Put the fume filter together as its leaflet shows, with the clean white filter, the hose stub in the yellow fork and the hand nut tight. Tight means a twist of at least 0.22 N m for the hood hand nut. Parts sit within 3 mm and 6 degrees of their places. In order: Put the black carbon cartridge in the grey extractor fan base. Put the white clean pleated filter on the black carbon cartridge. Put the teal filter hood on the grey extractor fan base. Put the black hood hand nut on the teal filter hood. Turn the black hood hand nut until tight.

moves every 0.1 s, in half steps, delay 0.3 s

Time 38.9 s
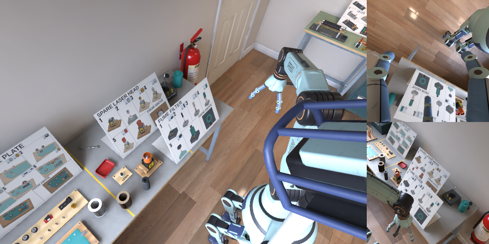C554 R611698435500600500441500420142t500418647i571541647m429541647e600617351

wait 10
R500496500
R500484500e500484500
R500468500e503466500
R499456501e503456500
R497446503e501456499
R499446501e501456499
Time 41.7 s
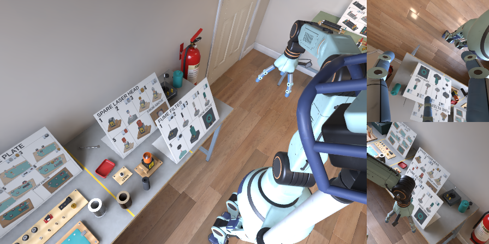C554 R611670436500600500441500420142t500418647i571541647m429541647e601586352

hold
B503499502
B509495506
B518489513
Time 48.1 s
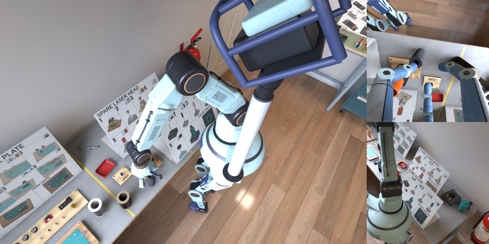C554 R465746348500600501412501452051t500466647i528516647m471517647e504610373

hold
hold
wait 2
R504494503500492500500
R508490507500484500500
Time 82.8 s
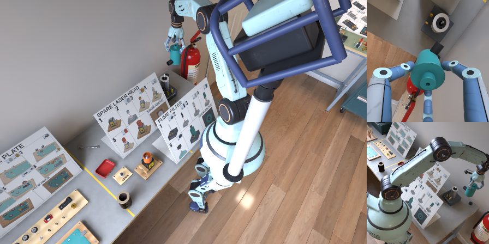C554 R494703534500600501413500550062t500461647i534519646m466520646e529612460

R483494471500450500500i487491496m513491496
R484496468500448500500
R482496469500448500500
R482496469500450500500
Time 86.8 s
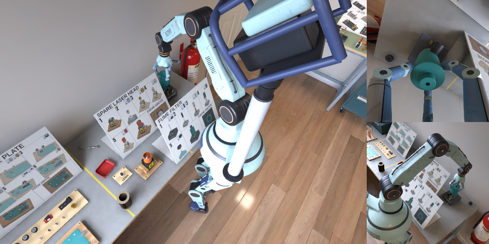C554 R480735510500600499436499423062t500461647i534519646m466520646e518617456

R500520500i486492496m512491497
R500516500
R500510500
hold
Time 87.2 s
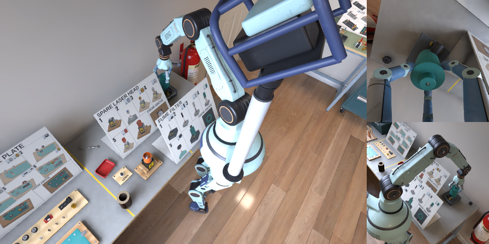C554 R480740510500600499436499423062t500461647i534519646m466520646e516619458

hold
R500502500t500506499i493496499m506496499
Rt500501500i500500501m501500500
Rt500498500i502501500m498501500
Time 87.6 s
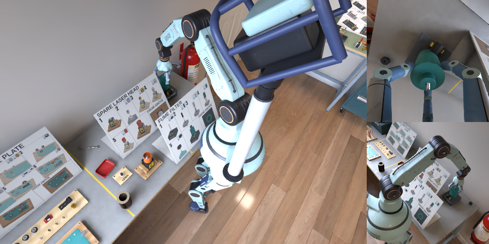C554 R480741510500600499436499423064t500460647i535520647m465520646e516620458

Rt500496500i503502500m496502500
Rt500493500i506503500m494503500
Ri505503500
Rm497502500
Rt500499500
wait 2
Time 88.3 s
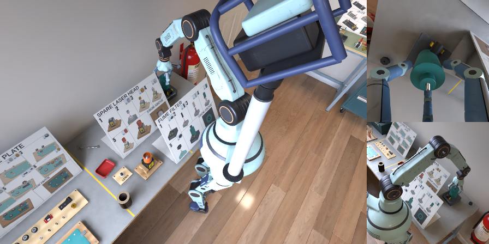C554 R480742510500600499436499423076t500454647i540523647m460523646e516620459

R500482500t500498500i502501500m498501500
R500462500
R501436502
R501418506503496501500t500506500i494497500m505497500
R506422529505486506500t500512500i489494500m510494500
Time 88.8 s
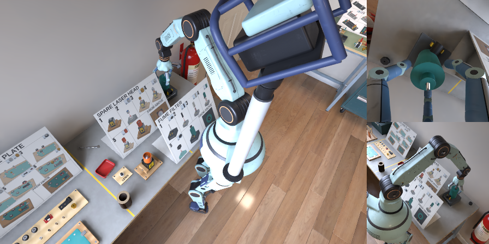C554 R479739510500600499436499423079t500452647i541523647m459524646e517618457

R512444555506474508500t500512500m510494500
R516484577507468505500t500504500i497499500m503498500
R515520591506466504500t500505499i494497499m506497499
R509552589505468502500t500504500i496498500m504498500
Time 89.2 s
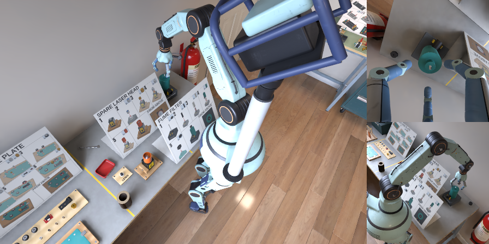C554 R480723514497600502442500419066t500459647i536520647m464521646e522612454

R505570580504474500500t500504499i495497499m504498499
R500584572504478500500t500508498i491495497m508495498
R496590563504482503500t500502500i498498500m502499500
R496596558504484503500t500505499i494496499m506496499
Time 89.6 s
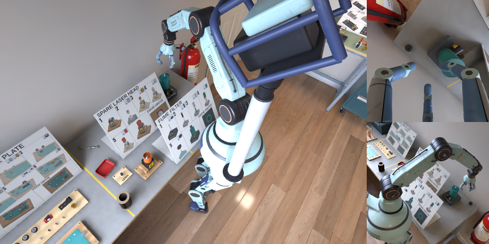C554 R483729533494600504463502407053t500466646i530517646m470518646e522624467

R494596555505484502500t500496502i504502502m497502502
R493592548504486500500t500497501
R492584542503490501500
R495562530503494501500
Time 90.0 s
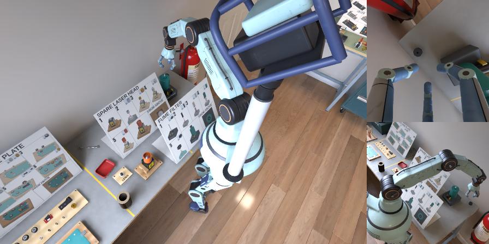C554 R482748547493600505477503403042t500470646i525514645m474515645e520644478

R497540517503496501500
R497520508
hold
hold
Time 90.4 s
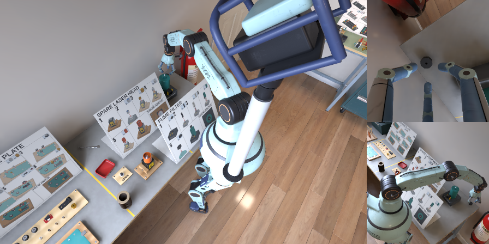C554 R481764555493600505484504401050t500467647i528516647m471517647e519661483

hold
hold
hold
hold
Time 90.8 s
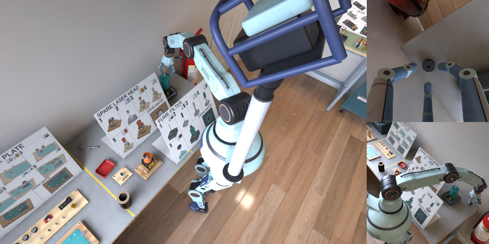C554 R481765555492600506484505401050t500467647i529516647m471517647e519662483

R500510500
R500522500t500505500i496498500m504497500
R498530501t500505499i494497498m506496498
R498534501t500504500i496498500m504498500
R500532500t500506498i492495497m508496497
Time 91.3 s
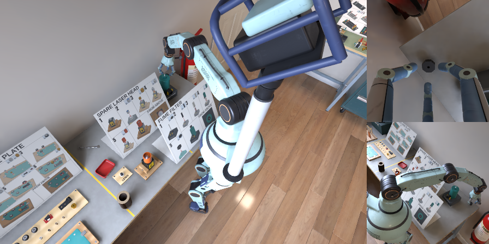C554 R481768555492600506484505401049t500467647i528516647m471517647e519664483

R500522500t500499500i501500500m500501500
R500510500t500499501i501501501m499500501
Rt500498501
R500500500
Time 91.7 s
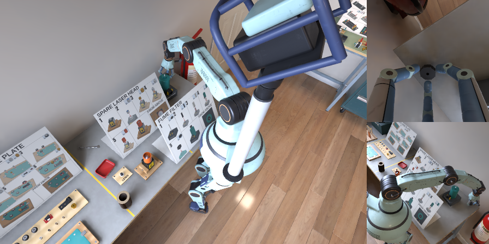C554 R481774555492600506484505401035t500474645i521512645m478513645e519669484

Rt500505500i496498500m504498500
Ri495497500m505497500
Rt500505500m505497500
Rt500505500i496497500m505497500
Rt500505500i495497500m505497500
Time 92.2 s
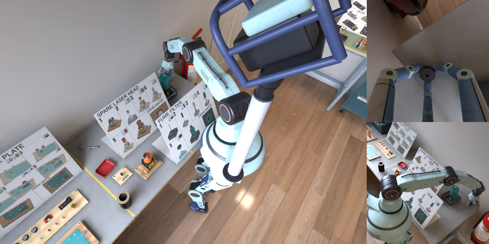C554 R481774555492600506484505401037t500473647i523514647m477513647e519669484

Rt500503499i496497498m505498498
Rt500509496i488493494m513493494
Rt500515492i480489488m520488488
Rt500517491i478488487m522487486
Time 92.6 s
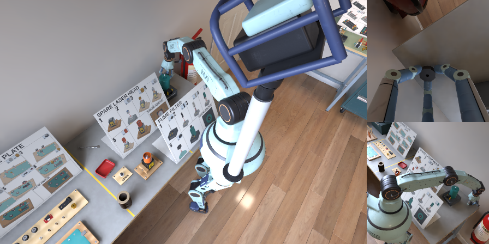C554 R481774555492600506484505401029t500477647i520511648m480511648e519669484

hold
Rm521487487
Rt500516493
hold
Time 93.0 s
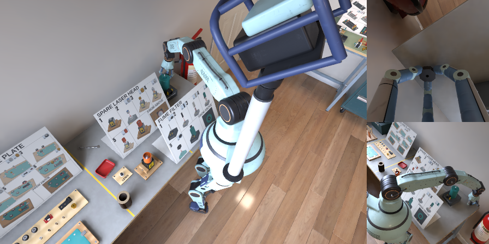C554 R481774555492600506484505401026t500479646i518510646m482511646e519669484

R500492500
R500478500
R502458495
R505436484
R508420476
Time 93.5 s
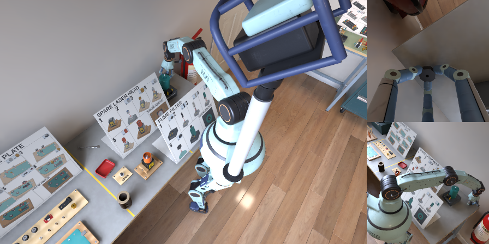C554 R481772555492600506484505401026t500479646i518510646m482510646e519667484

R510410470
R510406466
R510404461
R508408458
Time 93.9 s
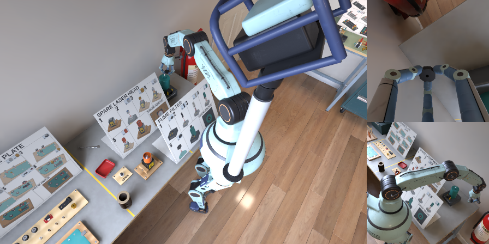C554 R482756551492599507484505401026t500479646i518510646m482510646e520649480

R504408455i479490489
R501414448
R495422437
R492436426
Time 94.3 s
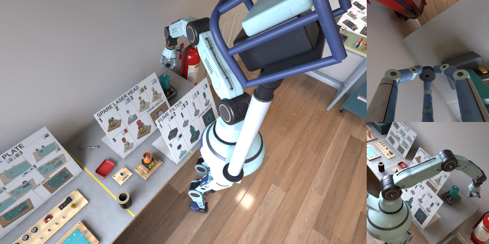C554 R484738543492599507484505401026t500479646i518510646m482510646e522629471

R488452414
R484470412
R484486416
R488496432
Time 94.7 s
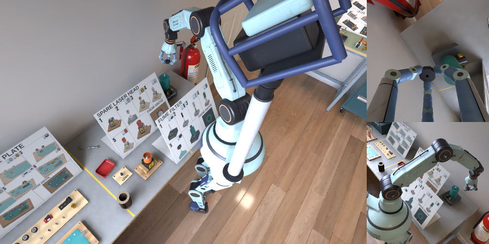C554 R483723529492599507484506401026t500479646i518511646m481510646e524614458

R492500453
R495502473
R497502490
hold
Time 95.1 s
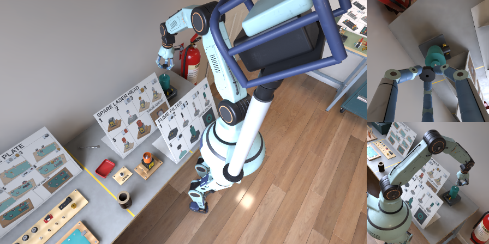C554 R480720512492599507484505401026t500479646i518511646m481510646e524607449

hold
hold
hold
hold
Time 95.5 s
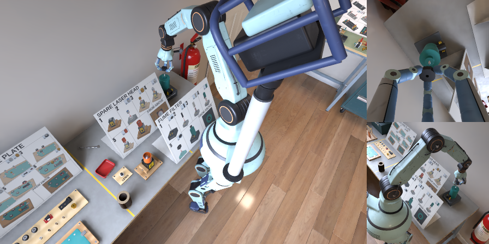C554 R480720510492600506484505401026t500479646i518511646m481510646e524606448

hold
R502514499
R502526499
R500532500
R500530500
R500522500
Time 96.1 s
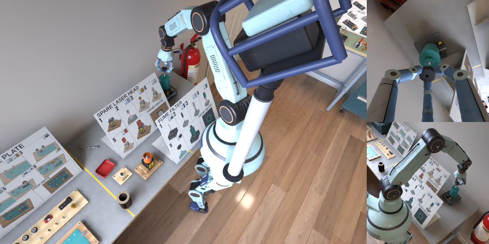C554 R480723510492600506484505401026t500479646i518511646m481510646e523607449

R502518499
R502516499
R500512500
R500506500
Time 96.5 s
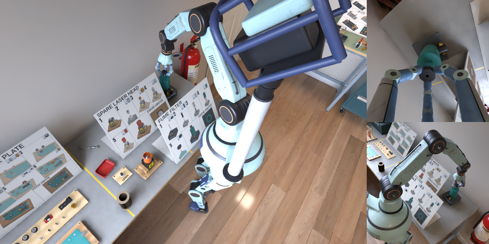C554 R480729510492600506484505401026t500479646i518511646m481510646e522610451

R500502500
hold
hold
R500502500t500508497i489494496m512493495
Rt500499500i499500500m501500500
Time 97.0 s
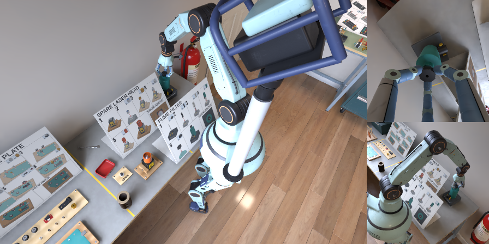C554 R480730510492600506484505401029t500477646i519511646m480511647e521610452

Rt500498500i502501500m498501500
Rt500496500i503502500m497502500
Rt500493500i506504500m494504500
Rt500493500i507504500m493504499
Rt500496500i505502500m496503500
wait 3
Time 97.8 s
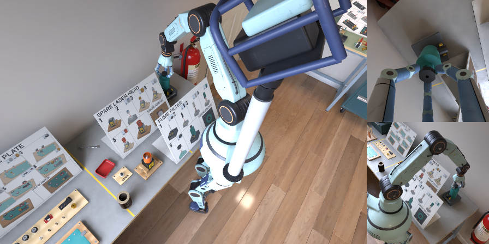C554 R480730510492600506484505401044t500470646i525515646m474515646e521611452

R498500501498500496500
R498500501494500492500
R496500502491500491500
R496500502493500490500
R498500501496500493500
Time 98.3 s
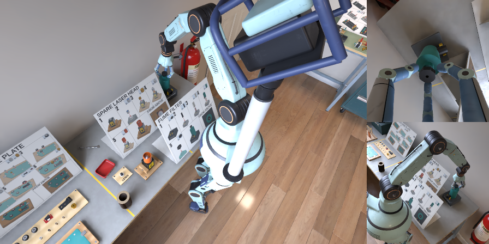C554 R480730510495600504484503401044t500470646i526515646m474515647e521612453

R500500500
hold
Rt500504500i496498500m505497500
hold
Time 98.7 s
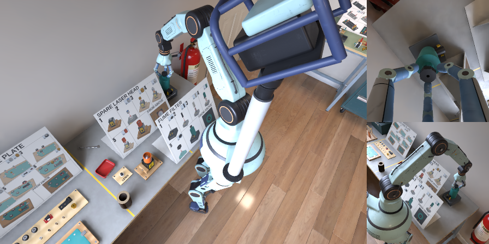C554 R480730510500600500484500401044t500470646i526515646m474515647e519614454

Rt500504500
Rt500504500i496498500m505497499
Rt500504500i496498500m505497500
Rt500504500i496498500
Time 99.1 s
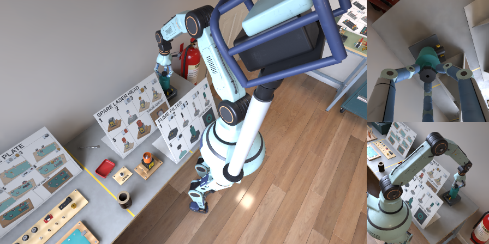C554 R480730510500600500484500401036t500474646i523513646m478513647e519614454

Rt500504500i496498500m499500500
Rt500502499i496498498m505497498
Rt500509496i488493494m513492493
Rt500511495i485491492m517490491
Rm516491492
hold
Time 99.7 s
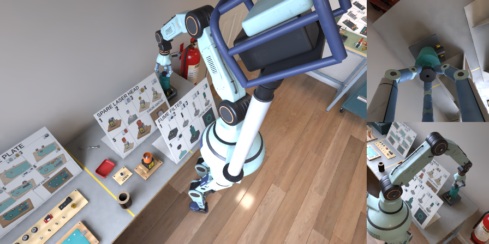C554 R480730510500600500484500401028t500478646i519511646m481511646e519614454

Ri486493493
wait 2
R500500500498544501500
R500500500498590501500
R500500500500604500500t500511495i484493492m516490492
R500500500500608500500t500513494i482492491m518489490
R500498500500608500500t500514494i480491490m520488489
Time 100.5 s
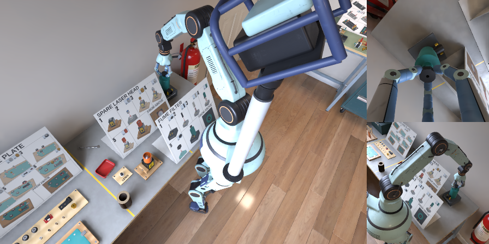C554 R480730510500600500454500411027t500478646i519510646m482511646e519614454

R501498502500608500500t500515493i479490489m521487488
R500498500500608500500
R500498500500606500500
R501498502500608500500
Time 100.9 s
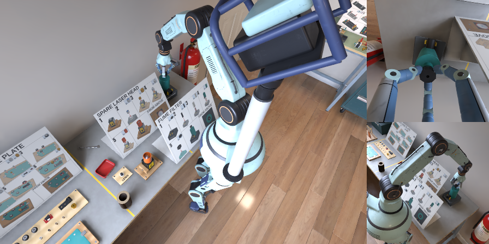C554 R480730510500600500404500473027t500479646i519510646m482511646e519614454

R501498502500610500500
R501498502501608502500
R501498502501608502500
R501498502500608500500i478491489
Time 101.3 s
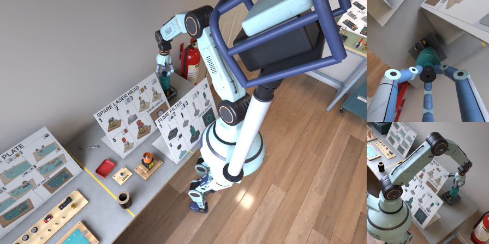C554 R479730510501600500414501551026t500479646i519510646m482511646e519614454

R500498500500610500500
R502498499500608500500
R503498501501608502500
R503498501501608502500
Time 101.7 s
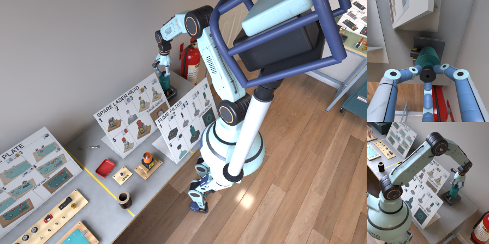C554 R479730510501600500478500597026t500479646i519510646m482511646e519614454

R502498499500608500500
R502498499500606500500
R502498499500606500500
R502498499500608500500
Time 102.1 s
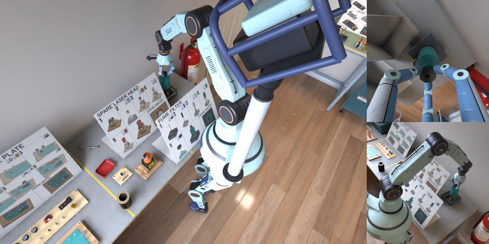C554 R479730510500600500556500583026t500479646i519510646m482511646e519614454

R502498499500610500500i478492488m520486488
R502498499500608500500
R502498499500608500500
R500498500500610500500
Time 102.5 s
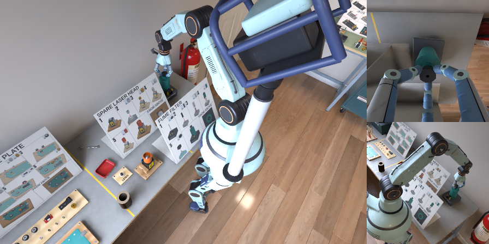C554 R480730510500600500599500517026t500479646i519510646m482511646e519614454

R499498498500600500500
R499498498500564500500
hold
hold
